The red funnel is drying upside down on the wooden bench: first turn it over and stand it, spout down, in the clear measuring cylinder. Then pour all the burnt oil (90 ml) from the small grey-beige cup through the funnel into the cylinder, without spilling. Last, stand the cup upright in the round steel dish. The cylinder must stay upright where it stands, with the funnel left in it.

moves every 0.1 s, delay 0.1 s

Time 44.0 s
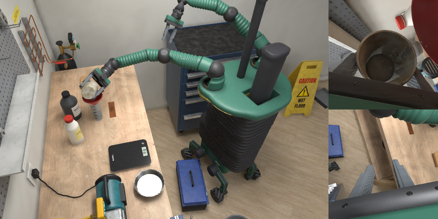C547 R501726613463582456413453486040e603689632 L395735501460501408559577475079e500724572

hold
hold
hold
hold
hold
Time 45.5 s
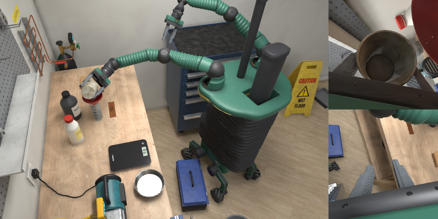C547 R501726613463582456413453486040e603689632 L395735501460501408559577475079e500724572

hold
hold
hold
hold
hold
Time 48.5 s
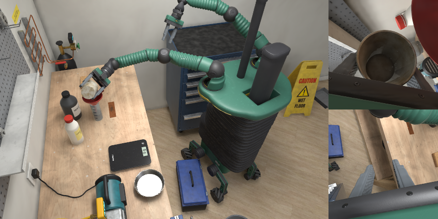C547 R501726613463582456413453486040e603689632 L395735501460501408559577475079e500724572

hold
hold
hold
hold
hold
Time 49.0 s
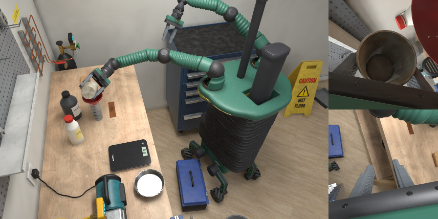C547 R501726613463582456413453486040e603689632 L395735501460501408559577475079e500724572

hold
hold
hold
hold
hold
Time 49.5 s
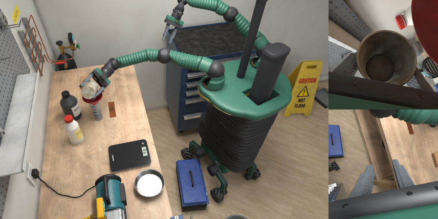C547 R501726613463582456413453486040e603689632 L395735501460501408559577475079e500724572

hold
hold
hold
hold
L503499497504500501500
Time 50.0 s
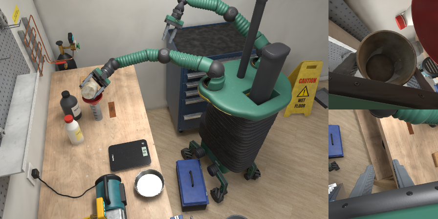C547 R501726613463582456413453486040e603689632 L395735501460501408559577475079e500724572

L503501495508500501500
L504503492514500502500
L504505490518500503500
L504504489519500503500
L504503490519500503500
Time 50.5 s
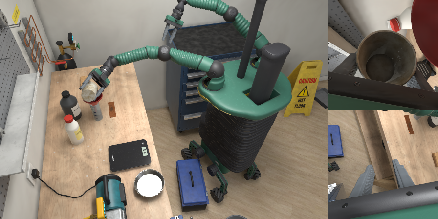C547 R501726613463582456413453486040e603689632 L395738498460519410556583492079e501715569

L504502492520500503500
L504501493520500503500
L504499493519500504500
L506497492518498505500
L512493486515494507500
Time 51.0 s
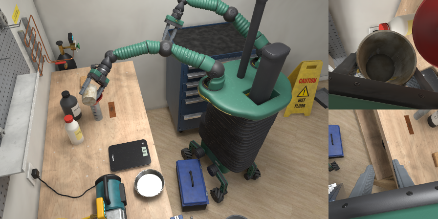C547 R501726613463582456413453486040e603689632 L396740494458544420551584519079e502705563

L517490478512491510500
L523491472511489511500
L526493469510488511500
L529496466510488511500
L532498464510488511500
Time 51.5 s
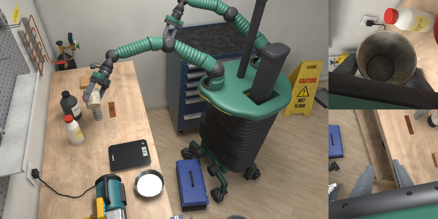C547 R502726613463582456413453486040e603689632 L406737481462555426528583548079e507693557

L535501461511488511500
L536503460511488512500
L537506459510488511500
L538508459510488511500
L538509458510488511500
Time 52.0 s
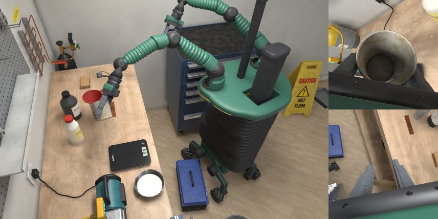C547 R502726613463582456413453486040e603689632 L422739462465561429501576565079e512685553

L538510458510489510500e504494481
L537511459510489510500
L537512459509489510500
L537514460509489511500
L538515460510489511500
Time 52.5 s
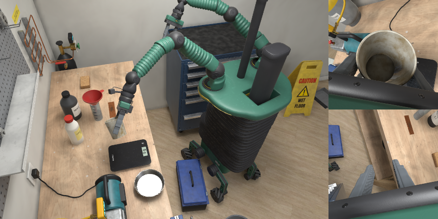C547 R501726613463582456413453486040e603689632 L444746438468567433470559575079e517679538

L537516461510489511500
L537517461510489511500
L536517462510489511500
L534517464511489511500
L532518466511488511500
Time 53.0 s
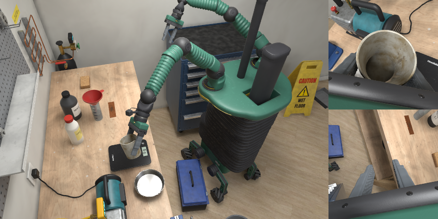C547 R502726613463582456413453486040e603689632 L461755419467572439446539575079e523678523

L530519469510488512500
L527519472510489512500
L525519476510489511500
L521519479509489510500e515513471
L518520482508491509500e513514474
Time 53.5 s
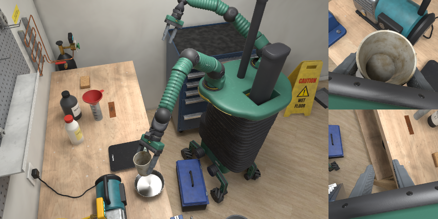C547 R502726613463582456413453486040e603690632 L477767402464576446424509564079e533683502

L513518487505495506500
L508516493
L504508497
hold
L502498501
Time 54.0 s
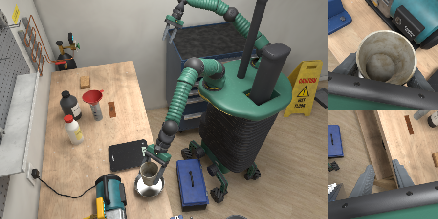C547 R502726612463582456413453486040e603690632 L481776397462577448419500559079e536687496

hold
hold
L501500500
L501506500
L501513500
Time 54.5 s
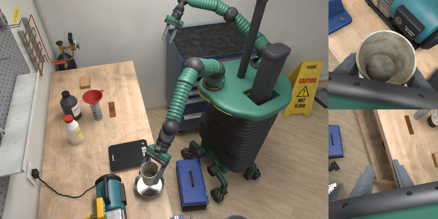C547 R502726613463582456413453486040e603690632 L481776397462577448419500559079e536687496

L502520500
L502524500
L501522500
L501518500
L501514501
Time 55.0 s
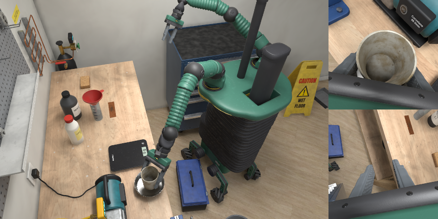C547 R502726613463582456413453486040e603690632 L481787397462577448419500559079e536692492

L502512501
L502508500
L501504500
L501501501
hold
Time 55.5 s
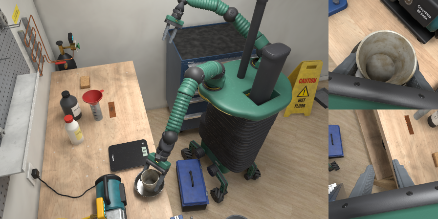C547 R502726613463582456413453486040e603690632 L481793397462577448419500559079e537695490

hold
hold
hold
hold
hold
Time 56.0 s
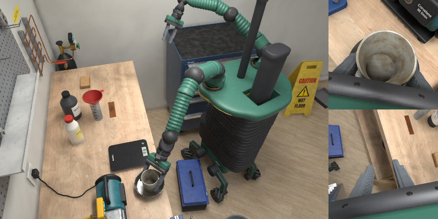C547 R502726613463582456413453486040e603690632 L481793397462577448419500559079e537695490

L500498501
hold
hold
hold
hold
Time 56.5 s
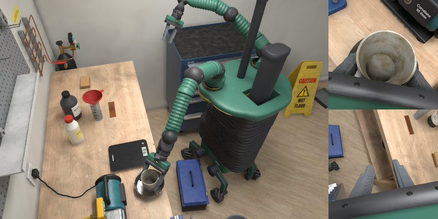C547 R502726613463582456413453486040e603690632 L481793398462577448419500559079e536695490

L502498501500500500517
L502496501
L502493502
L503488502
L505478505
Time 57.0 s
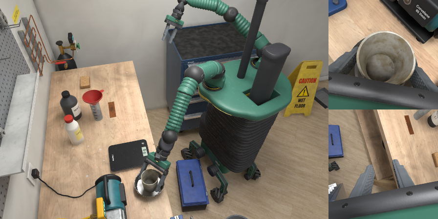C547 R502726613463582456413453486040e603690632 L481792398462577448419501559096e536694490

L507467508
L509458510
L510453512
L511450512
L511452512e508476522
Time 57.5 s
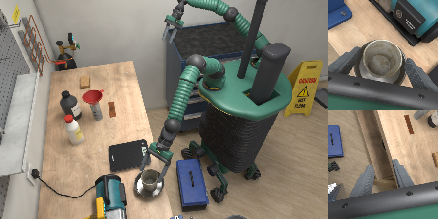C547 R502726613463582456413453486040e603690632 L484772403462576448419500559096e539679502

L509461510e508482517
L507472506e504489512
L504485503e500496507
Le498500502
hold
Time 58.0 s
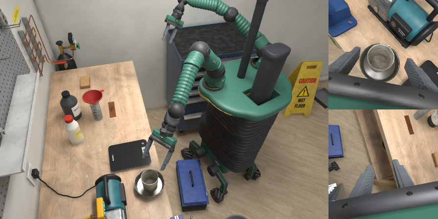C547 R502726613463582456413453486040e603690632 L487757407462577448419500559096e542673508

L501498499
hold
hold
hold
hold
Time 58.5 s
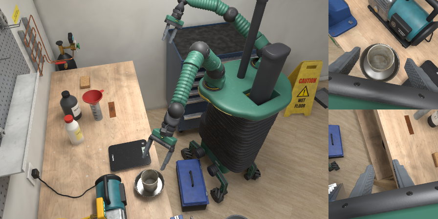C547 R502726613463582456413453486040e603690632 L487757407462577448419500559096e542673508

hold
hold
hold
hold
hold
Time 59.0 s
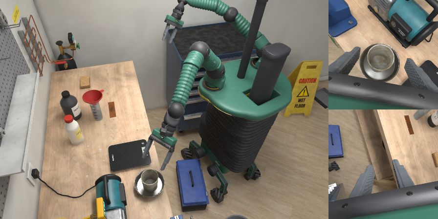C547 R502726613463582456413453486040e603690632 L487757407462577448419500559096e542673508

hold
hold
hold
hold
hold
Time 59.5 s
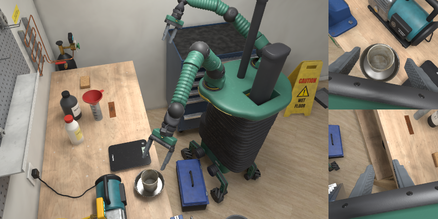C547 R502726613463582456413453486040e603690632 L487757407462577448419500559096e542673508

done
